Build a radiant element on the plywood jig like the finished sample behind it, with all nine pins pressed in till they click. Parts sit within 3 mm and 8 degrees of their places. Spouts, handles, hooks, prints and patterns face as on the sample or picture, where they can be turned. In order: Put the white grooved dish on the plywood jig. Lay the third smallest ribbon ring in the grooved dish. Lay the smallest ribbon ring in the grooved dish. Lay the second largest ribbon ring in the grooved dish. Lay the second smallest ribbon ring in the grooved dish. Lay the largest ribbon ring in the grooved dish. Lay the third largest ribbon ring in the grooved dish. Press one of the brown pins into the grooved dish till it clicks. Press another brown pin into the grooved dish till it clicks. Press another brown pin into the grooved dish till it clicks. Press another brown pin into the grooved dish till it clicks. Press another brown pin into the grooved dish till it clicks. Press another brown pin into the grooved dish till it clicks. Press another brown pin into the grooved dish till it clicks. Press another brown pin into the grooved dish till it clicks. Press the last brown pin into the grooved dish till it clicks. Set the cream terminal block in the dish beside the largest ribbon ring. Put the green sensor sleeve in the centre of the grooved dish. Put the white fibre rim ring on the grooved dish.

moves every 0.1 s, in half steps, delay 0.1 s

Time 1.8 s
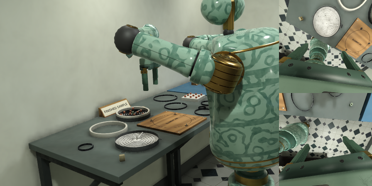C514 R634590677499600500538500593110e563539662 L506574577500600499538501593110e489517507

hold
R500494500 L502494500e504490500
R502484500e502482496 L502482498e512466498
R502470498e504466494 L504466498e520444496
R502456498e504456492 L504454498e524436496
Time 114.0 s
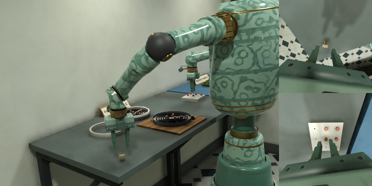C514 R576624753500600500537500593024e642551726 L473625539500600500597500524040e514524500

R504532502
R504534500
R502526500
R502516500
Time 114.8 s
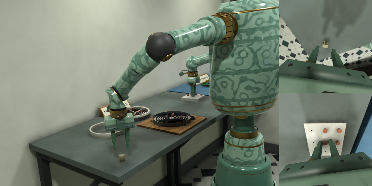C514 R577631753500600500537500593024e640554725 L473625539500600500597500524040e514524500

hold
hold
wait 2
R500476500
R498450496
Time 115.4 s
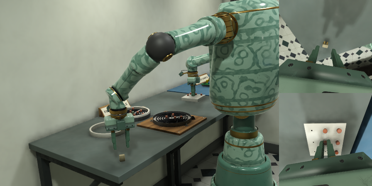C514 R577631753500600500537500593011e640554725 L473625539500600500597500524040e514524500

R486436472
R472436446
R460452422
R454474410
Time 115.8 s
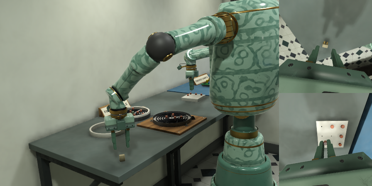C514 R573618746500600501538500593011e642549727 L473625539500600500597500524040e514524500

R450488404
R450496402e460530488
R450498402e456532484
R452500402e450530482
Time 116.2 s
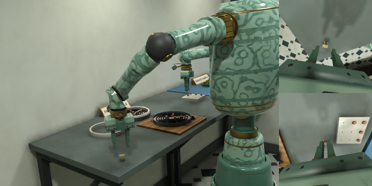C514 R562616725500600500537500593011e636553726 L473625539500600500597500524040e514524500

R450500404
R450500404
R452500404
R452500402
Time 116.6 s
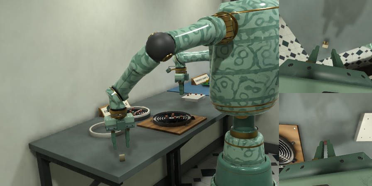C514 R552616704500600500538500593011e624559721 L473625539500600500597500524040e514524500

R452500404
R452500404
R450498402e428520452
R452500404e430520446
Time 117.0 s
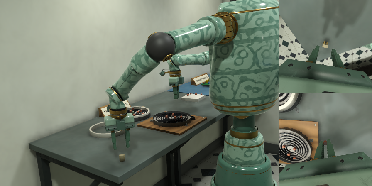C514 R541616684500600500537500593011e610563714 L473625539500600500597500524040e514524500

R452502404
R454504404
R456508414
R462514426
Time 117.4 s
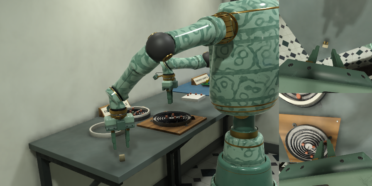C514 R531616663500600500538500593011e594566702 L473625539500600500597500524040e514524500

R476524448
R486528468
R496520486
R500506496500500500500
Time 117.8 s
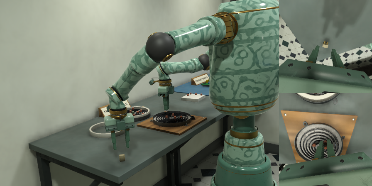C514 R526622653500600500538500593011e587568692 L473625539500600500597500524040e514524500

hold
hold
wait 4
R502510502
R502522502
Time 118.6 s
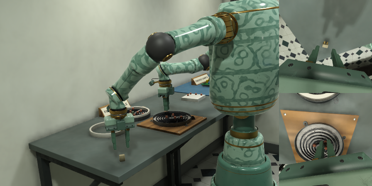C514 R525622653500600500538500593011e587568692 L473625539500600500597500524040e514524500

R502524502
R500518500
R500516500
R502518500
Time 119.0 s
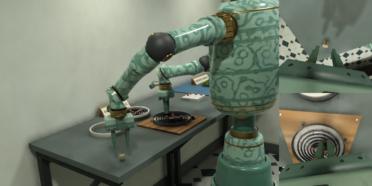C514 R525626653500600500537500593011e588570691 L473625539500600500597500524040e514524500

R502522502
R502528502
R502526502
hold
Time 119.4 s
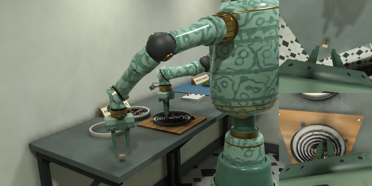C514 R525628653500600500537500593011e588571690 L473625539500600500597500524040e514524500

R504512502
R504504502
R502502502
hold
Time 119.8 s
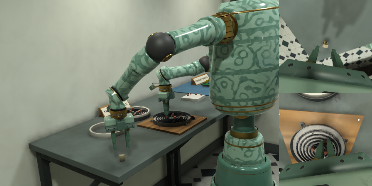C514 R525628653500600500537500593011e588571690 L473625539500600500597500524040e514524500

R502502500
hold
R502502500500500500510
R502502500500500500507
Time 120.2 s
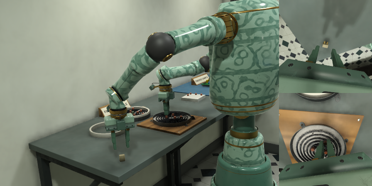C514 R525628653500600500538500593016e588571690 L473625539500600500597500524040e514524500

hold
hold
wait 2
R500474500
R502450506
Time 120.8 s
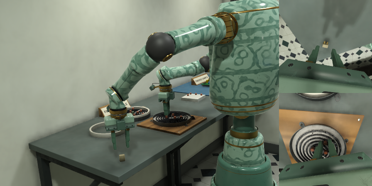C514 R526628653500600500538500593018e588571690 L473625539500600500597500524040e514524500

R514444536
R528452568500500500506e532484558
R536468592e550488564
R542482600
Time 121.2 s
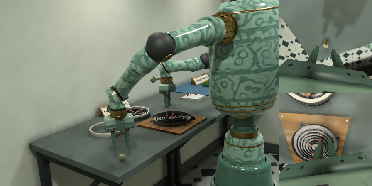C514 R528618660499600500537500593024e591567698 L473625539500600500597500524040e514524500

R544492602
R542498602
R542500602
R542500602
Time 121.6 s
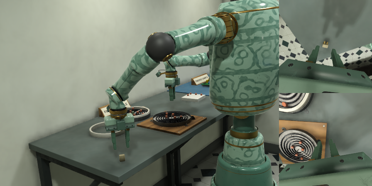C514 R537615682499600500537500593024e604564711 L473625539500600500597500524040e514524500

R542500602e560486534
R542500600
R542500600
R542498602
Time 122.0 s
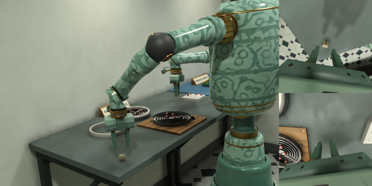C514 R546616704500600500537500593024e618561719 L473625539500600500597500524040e514524500

R542500602
R542498602
R542498600
R542500600
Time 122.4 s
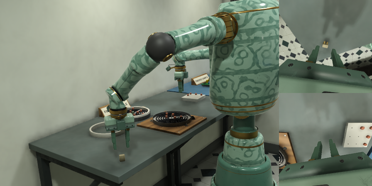C514 R555616726500600500537500593024e628556724 L473625539500600500597500524040e514524500

R542504600
R542508598
R538516588
R530522572
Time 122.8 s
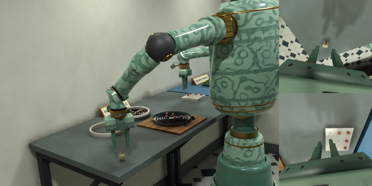C514 R564617747500600500537500593024e633552726 L473625539500600500597500524040e514524500

R520530548
R510534526
R504524508
R502508502
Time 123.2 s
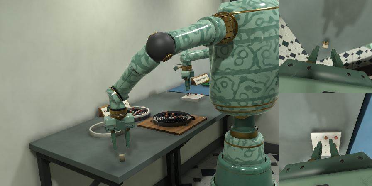C514 R569623759500600500537500593024e632553725 L473625539500600500597500524040e514524500

hold
hold
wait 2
R498500498
hold
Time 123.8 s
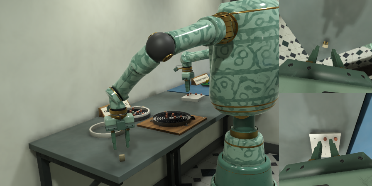C514 R569624759500600500537500593024e632554725 L473625539500600500597500524040e514524500

hold
hold
R500516500
R500532500
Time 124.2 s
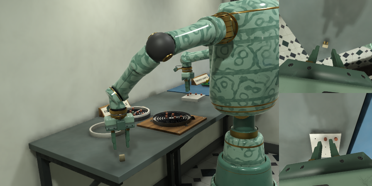C514 R569624759500600500537500593024e632554725 L473625539500600500597500524040e514524500

R502536498
R502528498
R502516500
hold
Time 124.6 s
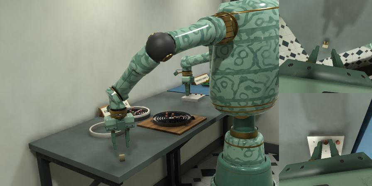C514 R569631759500600500537500593024e629557723 L473625539500600500597500524040e514524500

hold
R500498500500500500476
hold
hold
hold
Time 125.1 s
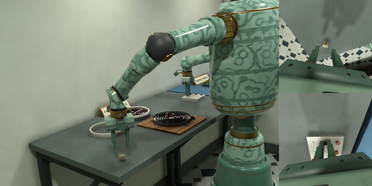C514 R569631759500600500537500593011e629557723 L473625539500600500597500524040e514524500

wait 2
R500476500
R498450494
R490434472
R480436444
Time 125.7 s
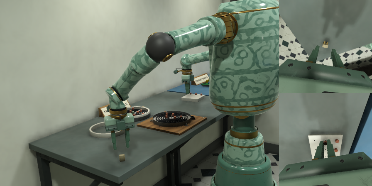C514 R568626759500600501537500593011e631555725 L473625539500600500597500524040e514524500

R472452420
R466472406
R462486398
R462494396
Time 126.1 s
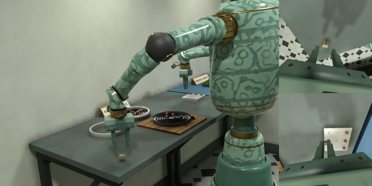C514 R563616743500600501537499593011e633552726 L473625539500600500597500524040e514524500

R462498396
R464500398e466526482
R464500398
R464500396
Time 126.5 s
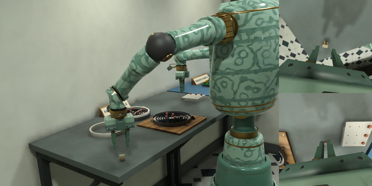C514 R555615721500600501537499593011e628556723 L473625539500600500597500524040e514524500

R464500396
R464500398
R464498398
R464500398
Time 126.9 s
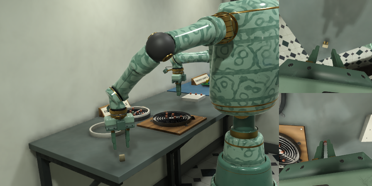C514 R547615699500600501538499593011e617561719 L473625539500600500597500524040e514524500

R464500398
R464500398e438520452
R464498398e438520448
R464498398e438514444
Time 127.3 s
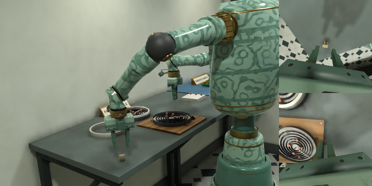C514 R539615677500600501538499593011e604565710 L473625539500600500597500524040e514524500

R464500398e438510440
R464500398e440508436
R466502398e444506432
R466504400e448504426
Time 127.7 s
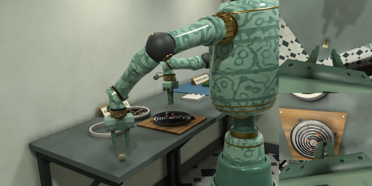C514 R531615655500600501538499593011e590567697 L473625539500600500597500524040e514524500

R470510410
R476518424
R482526446
R490530468
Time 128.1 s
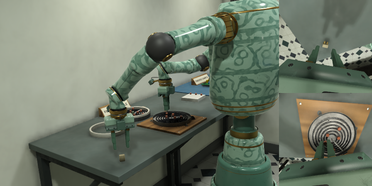C514 R524618636500600500538499593011e580568682 L473625539500600500597500524040e514524500

R496520488
R500506498
hold
R502500500
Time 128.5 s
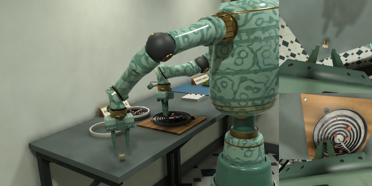C514 R523622632500600500538500593011e579569677 L473625539500600500597500524040e514524500

hold
hold
hold
R502500502
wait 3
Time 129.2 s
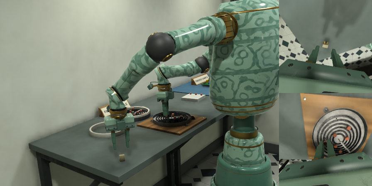C514 R523622632500600500538500593011e580569677 L473625539500600500597500524040e514524500

R500510500
R500520500
R500522500
R500518500
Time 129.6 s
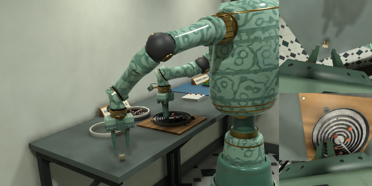C514 R523625632500600500538500593011e580570677 L473625539500600500597500524040e514524500

R500516500
R500516500
R502520502
R502526502
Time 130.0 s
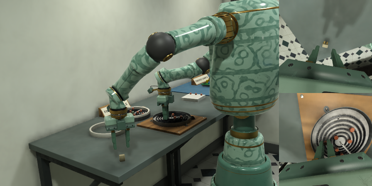C514 R523627632500600500538500593011e580571676 L473625539500600500597500524040e514524500

R502520502
hold
R502510502
R502502502
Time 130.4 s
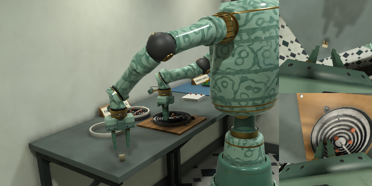C514 R523628632499600500537500593011e581571676 L473625539500600500597500524040e514524500

hold
hold
hold
hold
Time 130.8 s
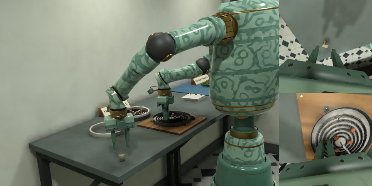C514 R523628632500600500537500593011e581571676 L473625539500600500597500524040e514524500

R500500500500500500510
R500500500500500500507
hold
hold
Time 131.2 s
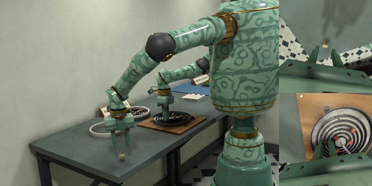C514 R523628632500600500537500593018e581571676 L473625539500600500597500524040e514524500

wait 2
R502474502
R504450508
R518442534
R536450566500500498506
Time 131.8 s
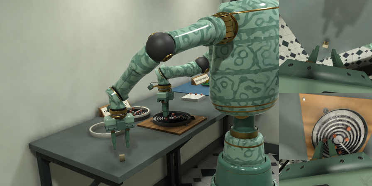C514 R523621633499600500537500593018e580570678 L473625539500600500597500524040e514524500

R548466588
R552482598
R554494600e568498578
R556498600e574498572
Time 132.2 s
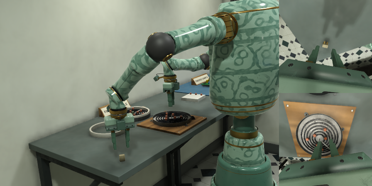C514 R533615652499600500537500593024e589568695 L473625539500600500597500524040e514524500

R556500600e576494568
R556500600e578488564
R554500600e580484556
R556502600
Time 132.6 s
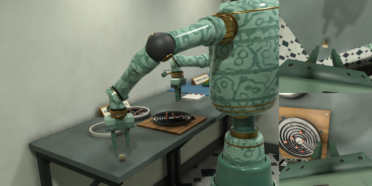C514 R545615673500600500537500593024e605567709 L473625539500600500597500524040e514524500

R556500600
R554500600
R554500598
R554500598
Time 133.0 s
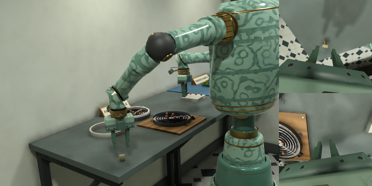C514 R557615694500600500537500593024e623561719 L473625539500600500597500524040e514524500

R554498600
R554498600
R554500598e564466514
R554500598e558468510
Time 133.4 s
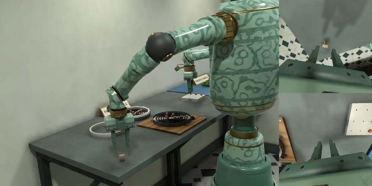C514 R568615716500600500537500593024e638553725 L473625539500600500597500524040e514524500

R556500598
R554500598
R554502600
R552508596
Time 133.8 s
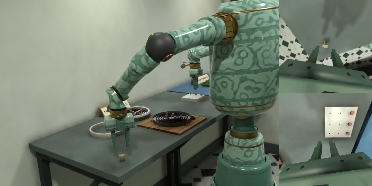C514 R580615737501600500537500593024e649546727 L473625539500600500597500524040e514524500

R548516584502500502500
R540524570
R528532546
R516538524
